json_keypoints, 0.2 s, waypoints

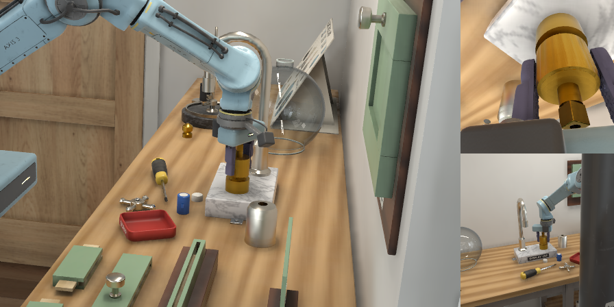R 662 -1 931, 0 0 -100, 51 86 0, 44. Base. Camera 791 -1356 1415, -9 94 -32, 99 12 6
{"arm": {"points": [661.9, -0.2, 1050.7, 645.4, -28.0, 930.8, 678.3, 26.7, 930.6]}, "base": [0.0, 0.0, 0.000]}

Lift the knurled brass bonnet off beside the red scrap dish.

{"arm": {"points": [661.8, -0.3, 1067.2, 647.9, -23.9, 947.3, 675.8, 22.6, 947.1]}, "base": [-0.1, 0.0, 0.000]}
